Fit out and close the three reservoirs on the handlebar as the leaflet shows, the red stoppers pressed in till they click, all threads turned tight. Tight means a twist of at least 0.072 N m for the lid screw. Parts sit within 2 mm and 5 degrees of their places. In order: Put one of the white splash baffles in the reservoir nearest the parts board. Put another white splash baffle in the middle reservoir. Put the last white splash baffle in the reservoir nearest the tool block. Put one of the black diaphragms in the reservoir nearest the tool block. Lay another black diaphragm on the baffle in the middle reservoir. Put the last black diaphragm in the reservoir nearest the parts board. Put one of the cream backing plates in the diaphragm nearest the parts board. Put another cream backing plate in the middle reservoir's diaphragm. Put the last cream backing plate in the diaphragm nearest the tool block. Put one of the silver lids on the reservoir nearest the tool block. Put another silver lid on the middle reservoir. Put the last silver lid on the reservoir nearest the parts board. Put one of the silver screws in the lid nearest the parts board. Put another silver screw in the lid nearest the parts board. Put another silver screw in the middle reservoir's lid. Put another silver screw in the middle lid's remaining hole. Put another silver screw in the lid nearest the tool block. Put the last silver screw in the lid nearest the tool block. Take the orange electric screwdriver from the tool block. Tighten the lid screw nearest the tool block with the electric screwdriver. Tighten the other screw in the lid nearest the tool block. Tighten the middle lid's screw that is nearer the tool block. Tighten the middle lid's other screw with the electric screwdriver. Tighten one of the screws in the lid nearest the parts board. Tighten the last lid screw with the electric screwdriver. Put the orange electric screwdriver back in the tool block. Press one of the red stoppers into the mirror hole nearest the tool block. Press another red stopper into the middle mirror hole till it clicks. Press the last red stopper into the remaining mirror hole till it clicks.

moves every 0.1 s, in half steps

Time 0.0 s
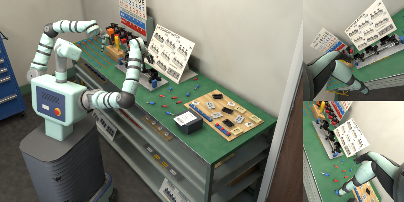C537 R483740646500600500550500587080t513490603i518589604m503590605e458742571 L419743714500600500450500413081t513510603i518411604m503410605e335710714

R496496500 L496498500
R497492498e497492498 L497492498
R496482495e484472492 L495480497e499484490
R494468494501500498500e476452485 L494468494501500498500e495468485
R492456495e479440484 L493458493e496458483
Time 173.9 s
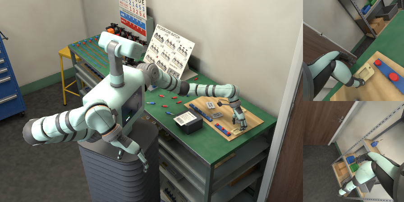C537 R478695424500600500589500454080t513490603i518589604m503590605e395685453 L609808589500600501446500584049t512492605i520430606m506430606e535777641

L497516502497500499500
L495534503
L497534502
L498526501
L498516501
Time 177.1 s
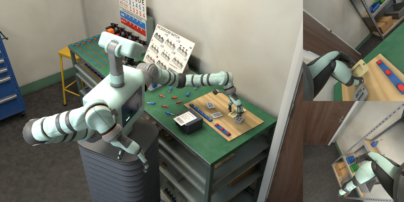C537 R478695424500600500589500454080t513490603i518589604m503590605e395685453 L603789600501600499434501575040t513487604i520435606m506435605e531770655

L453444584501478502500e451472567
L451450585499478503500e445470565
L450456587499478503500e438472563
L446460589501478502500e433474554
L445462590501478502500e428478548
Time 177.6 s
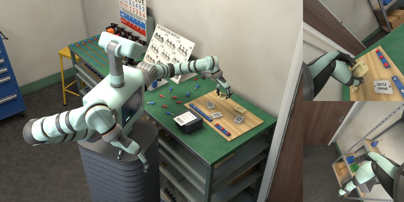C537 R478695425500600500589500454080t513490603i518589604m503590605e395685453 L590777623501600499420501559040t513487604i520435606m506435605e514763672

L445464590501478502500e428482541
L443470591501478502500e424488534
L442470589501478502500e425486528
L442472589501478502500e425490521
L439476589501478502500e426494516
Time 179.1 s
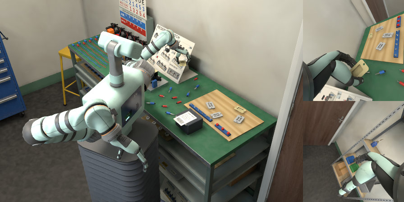C537 R478695425500600500589500454080t513490603i518589604m503590605e395685453 L537763694501600499400501500040t513487604i520435606m506435605e457760677

L423504580501476502500e456502481
L422508578501478502500e463504481
L421510577501478502500e469506482
L420512575501476502500e472504483
L419514573501476502500e476504485
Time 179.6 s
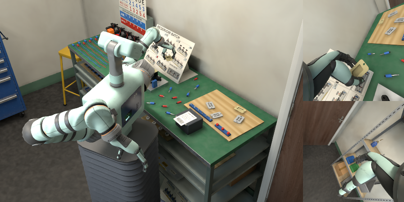C537 R478695425500600500589500454080t513490603i518589604m503590605e395685453 L516765715501600499402501479040t513487604i520435606m506435605e448761672

L418516572501476502500e482504488
L417518570501476502500e488506489
L418520569501478502500e490502492
L418524569501478502500e495500496
L417526567501476502500e498502497
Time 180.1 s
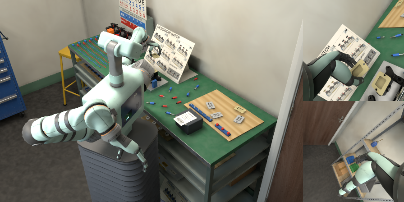C537 R478695425500600500589500454080t513490603i518589604m503590605e395685453 L493771734501600499409500459040t513487604i520435606m506435605e445762670

L418528564501476502500e501498502
L418532564502476503500e503496505
L422536559502478503500e504494507
L431538551501480502500e507494507
L452536537501484502500
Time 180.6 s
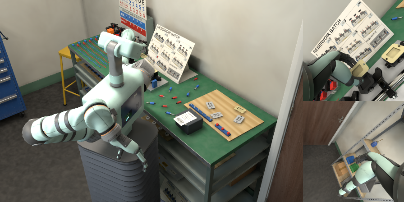C537 R478695425500600500589500454080t513490603i518589604m503590605e395685453 L474779750501600499418500443040t513487604i520435606m506435605e446760672

L473530521502488503500
L488518508
hold
hold
hold
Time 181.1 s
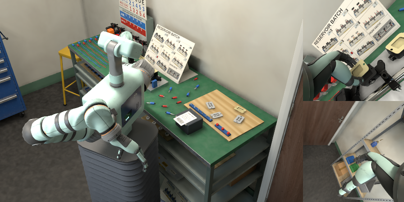C537 R478695425500600500589500454080t513490603i518589604m503590605e395685453 L468785754500600499422499437040t513487604i520435606m506435605e447760672

hold
hold
hold
L503498498
hold
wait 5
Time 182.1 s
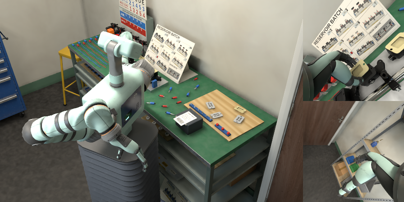C537 R478695425500600500589500454080t513490603i518589604m503590605e395685453 L468785754500600499422499437040t513487604i520435606m506435605e447760672

L502514496502500499500
L502530496
L503534498
L503530498
L502520499
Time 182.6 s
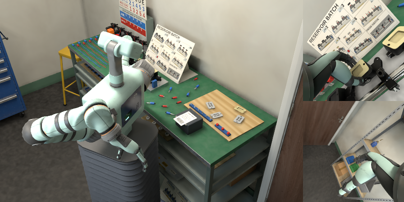C537 R478695425500600500589500454080t513490603i518589604m503590605e395685453 L468792753500600500422500437040t513487604i520435606m506435605e448764670

L502512499t499497500m500501500
L502508499
L501504497
hold
hold
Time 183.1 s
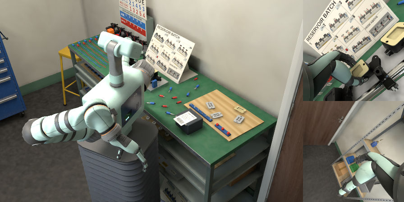C537 R478695425500600500589500454080t513490603i518589604m503590605e395685453 L468795753500600500422500437040t512487605i520435606m506435606e448765670

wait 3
Lt500499500i500501500m500501500
Lt500499500i500501500m500501500
Lt500501500i500499500m500499500
Lt500502500i500498500m500498500
Lt500503500i500497500m500497500
Lt500503500i500497500m500497500
Li500496500m500496500
hold
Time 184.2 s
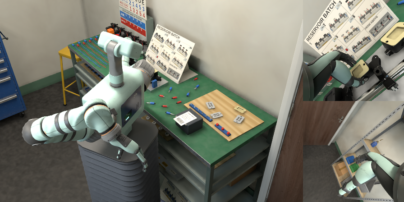C537 R478695425500600500589500454080t513490603i518589604m503590605e395685453 L468795753500600500422500437048t512491605i520431606m506430606e448765670

Lm500499500
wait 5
Lt501495500i500504500m500505500
hold
Li500504500
Li500501500
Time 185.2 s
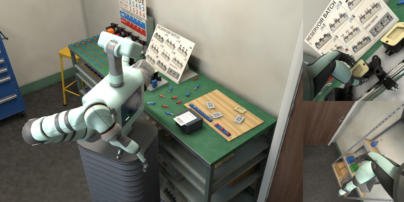C537 R478695425500600500589500454080t513490603i518589604m503590605e395685453 L468795753500600500422500437041t513487605i520434606m506434606e448765670

Lt500498500i500501500m500502500
Lt500497499m500502499
Li500502499
Lt500497500m500503500
Li500501500
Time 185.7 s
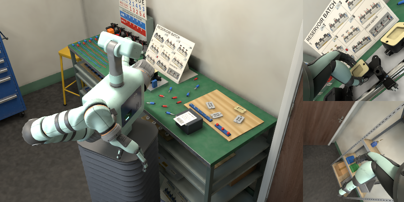C537 R478695425500600500589500454080t513490603i518589604m503590605e395685453 L468795753500600500422500437039t513487604i520435605m506435606e448765670

Lm500502500
hold
hold
L502496499
Lt500498500
L503496501500502500500
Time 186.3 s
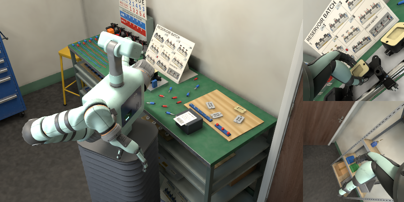C537 R478695425500600500589500454080t513490603i518589604m503590605e395685453 L468795753500600500422500437040t513487605i520434606m506435606e448765670

hold
hold
L502500499
hold
hold
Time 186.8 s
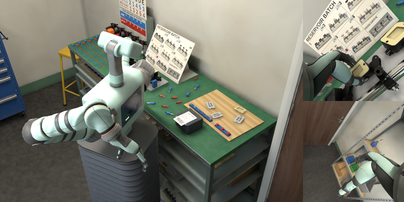C537 R478695425500600500589500454080t513490603i518589604m503590605e395685453 L468795753500600500422500438040t513487605i520435606m506435606e448765670

hold
Lt500499500m500501500
Lt500501500m500501500
Li500499500m500499500
Lt500502500i500498500m500498500
Lt500502500i500497500m500497500
Lt500503500i500496500m500496500
Lt500503500m500496500
hold
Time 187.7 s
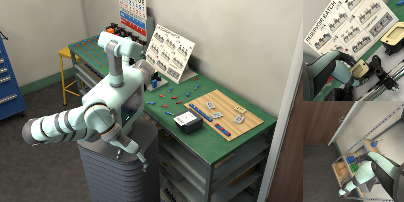C537 R478695425500600500589500454080t513490603i518589604m503590605e395685453 L468795753500600500422500438047t513491605i520431606m506431606e448765670

Lt500501500
hold
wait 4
L505478497
L510460493
L531454477e494506492
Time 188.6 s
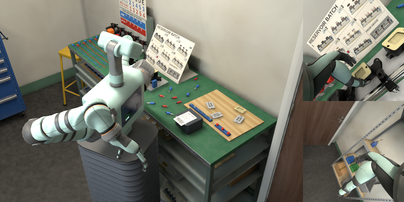C537 R478695425500600500589500454080t513490603i518589604m503590605e395685453 L470790752500600500422500438049t513492605i520430606m506429606e447764670

L553456460e496520483
L568464447500498500500e496526479
L580472440e496528476
L587476435e499524481
L588480434e504522485
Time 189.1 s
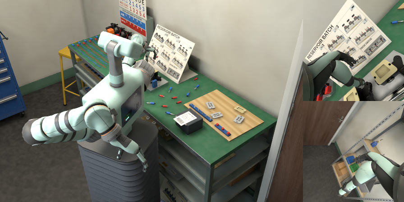C537 R478695425500600500589500454080t513490603i518589604m503590605e395685453 L490782737500600501423500437049t513492605i520430606m506429606e446770665

L587484435e508516490
L587486435e511514495
L588488434499500498500e516512499
L588490434499498498500e519510504
L588490434e524508508
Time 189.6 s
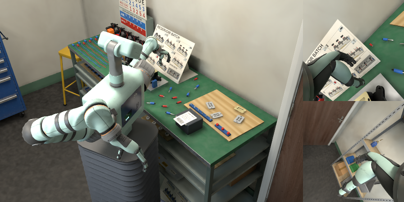C537 R478695425500600500589500454080t513490603i518589604m503590605e395685453 L513779719500600501423501436049t513492605i520430606m506429606e450774663

L590494433e529506512
L589494436497500499500e536504514
L587496435e542504516
L587498435499500498500e544504516
L587500435e550502517
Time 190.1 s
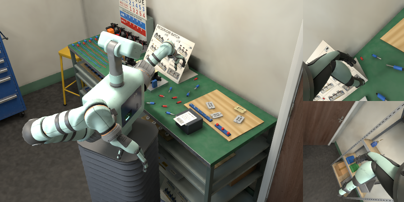C537 R478695425500600500589500454080t513490603i518589604m503590605e395685453 L535779703500600500424500435049t513492605i520430606m506429606e460776667

L587502435e557502517
L585504436499500498500e562502514
L585506436e567502511
L585508436e572502507
L584510435500498500500e576502502
